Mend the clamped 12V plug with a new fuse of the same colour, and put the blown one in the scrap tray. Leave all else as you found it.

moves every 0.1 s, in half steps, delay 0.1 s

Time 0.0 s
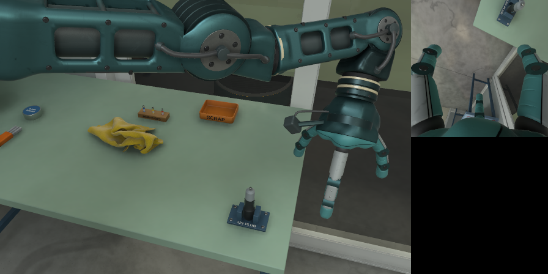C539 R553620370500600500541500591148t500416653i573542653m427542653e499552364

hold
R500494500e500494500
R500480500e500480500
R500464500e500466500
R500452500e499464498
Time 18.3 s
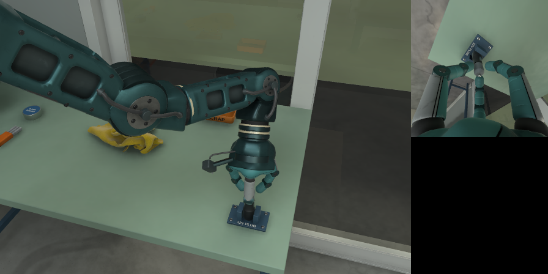C539 R520655395505599510539489592026t500479652i518511652m482511652e472575370

R500500500501616502500
R500498500501616502500
R500498500500618500500
R498500501500616500500
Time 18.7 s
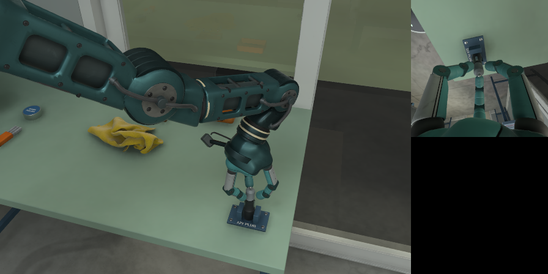C539 R520654395510599504594489533026t500479652i518511652m482511652e476573367

R498500501501616502500
R500500500501616502500
R500500500500616500500
R500500500500616500500
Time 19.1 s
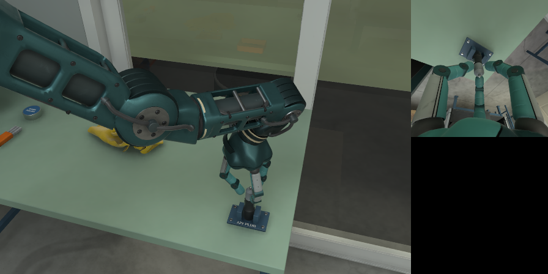C539 R520654395510599496592489462026t500479652i518511652m482511652e473578362

R500502500502616499500
R500500500502616499500
R500500500500608500500
R500500500500570500500
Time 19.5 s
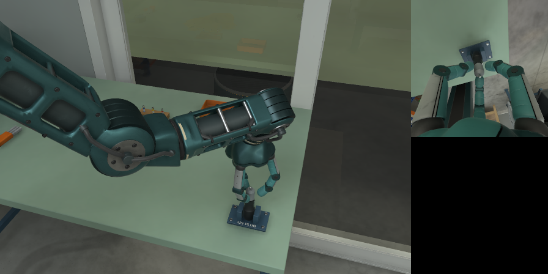C539 R520654395503599490525490404026t500479652i518511652m482511652e462588356

R500500500500528500500
hold
hold
R498500501t500502500i498499500m502499500
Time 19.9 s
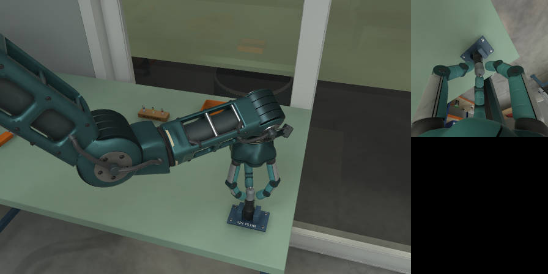C539 R520654395500599490503490401026t500479652i518511652m482511652e461589355

R497500499500498500500t500504500i496498500m504498500
hold
R500500500500498500500t500504500i496498500m504498500
Rt500504500i499499500m504497500
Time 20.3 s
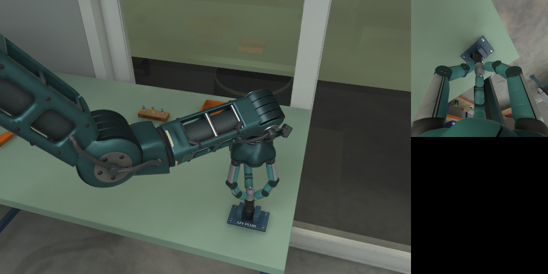C539 R520654395500599490504490401019t500482652i516509652m484509653e461589355

R500500500500490500500t500499501m501500500
R500500500500452500500t500503498i493496496m507496496
R499502498500412500500t500508495i487493493m513493492
R500500500500390500500t500509495
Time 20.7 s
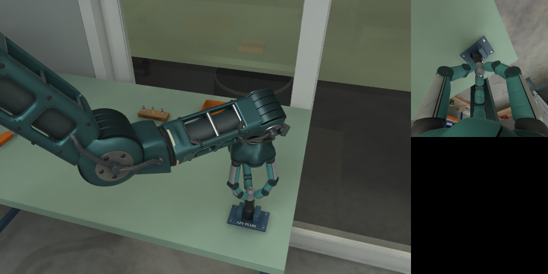C539 R520655395503599490526489404017t500483652i515509652m486508652e464587356

R500500500500384500500t500510496i487492493m513493493
R500498500500382500500t500511495i485492492m514492492
R500498500500384500500m515491492
R500498500500384500500
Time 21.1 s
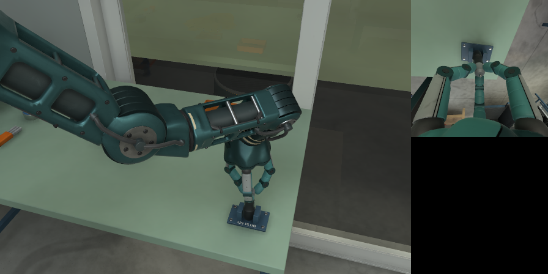C539 R520655394510599495588489454015t500484651i514508652m487508652e473579362

R500498500500384500500
R500498500498382501500
R501498502498382501500
R501498502499382498500
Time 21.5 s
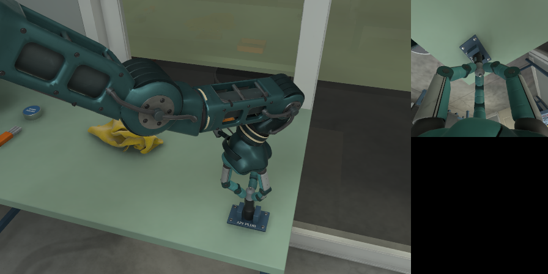C539 R520655394510599504594489534015t500484651i514508652m487508652e477572368

R501498502499384498500
R501498502499384498500
R501498502499382498500
R501498502499382498500
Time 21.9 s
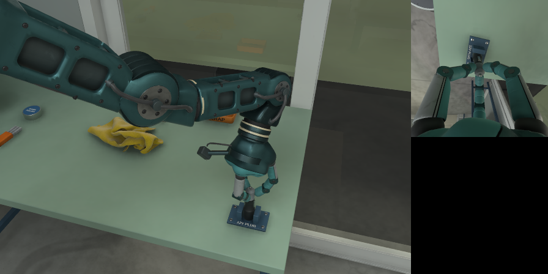C539 R520655394503599510539489592015t500484651i514508652m487508652e471577370

R501498502501382497500
R501498502501384497500
R501498502501382497500
R501498502501382497500
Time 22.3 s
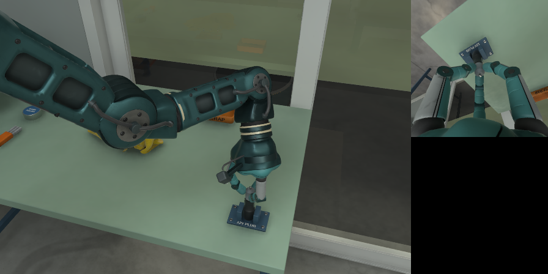C539 R520654394494599510458489590015t500484652i514508652m487508652e462585366

R499498503501382497500
R499498503502384499500
R499498503502384499500
R499498503502382499500
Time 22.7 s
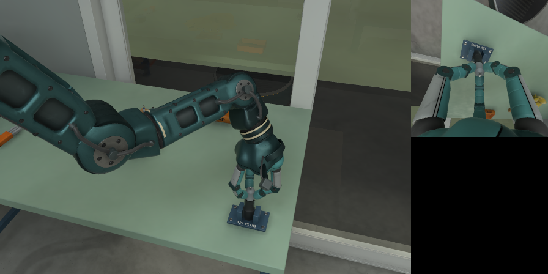C539 R520654394488599502405488530015t500484652i514508652m487508652e455591360

R499498503503390498500
R501498502503428498500
hold
hold
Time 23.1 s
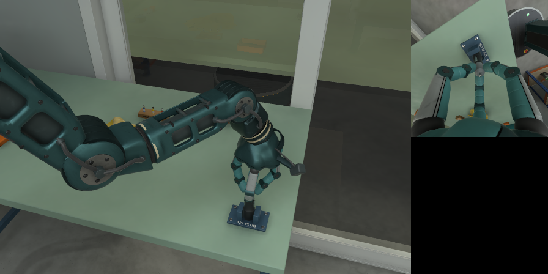C539 R520654395489599496405489470015t500484651i514508652m487508652e453593357

R501498502502500499500
Rt500508496i489493494m511493494
R500498500t500503499i496497498m504498498
Rt500499500i501500500m499500500
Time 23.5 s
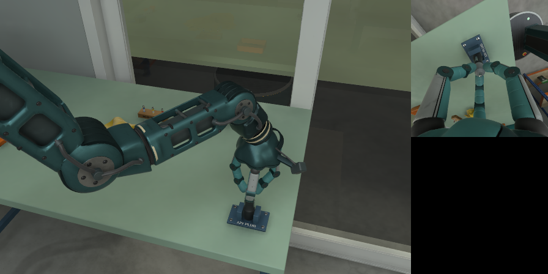C539 R520654395490599496406489468016t500484652i514508652m486508652e453593356

R500500500500502500500t500499500
R500500500500510500500t500498500i501501500m499501500
R500500500500548500500t500498500i502501500m498501500
R499500498500588500500t500497500
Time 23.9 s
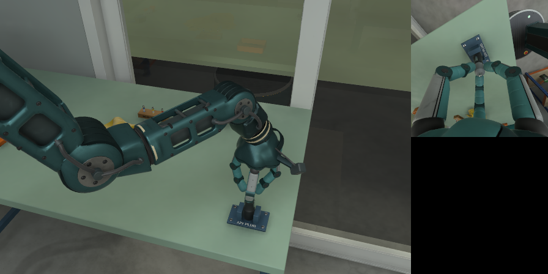C539 R520654394490599498402489481020t500481652i516509652m484509653e453593357

R499500498500612500500
R500502500500616500500t500499500i501501500m498501500
R501500502500616500500t500499500i501501500m498501500
R500500500500616500500
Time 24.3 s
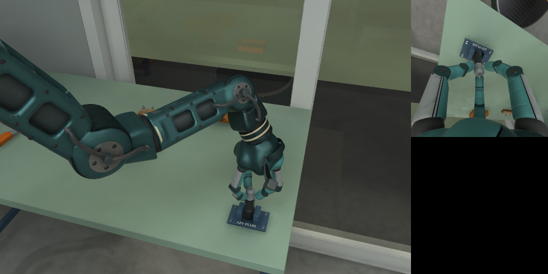C539 R520655394491599506419489557024t500479652i518510652m482510653e457589362

R500500500500618500500
R500500500498616501500
R500498500498616501500
R500498500500616500500
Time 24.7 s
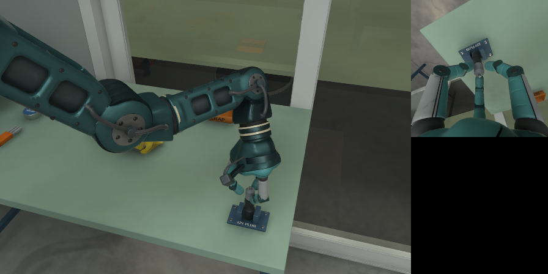C539 R520655395499599511488489599026t500479652i518511652m482511653e466581368

R497500499500616500500
R497500499500616500500
R500498500500616500500
R500498500501616502500
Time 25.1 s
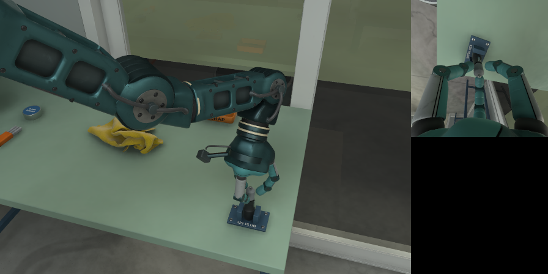C539 R519655395506599509556489582026t500479652i518511652m482511653e472575370

R500500500501616502500
R500500500500616500500
R500500500500616500500
R500500500500616500500
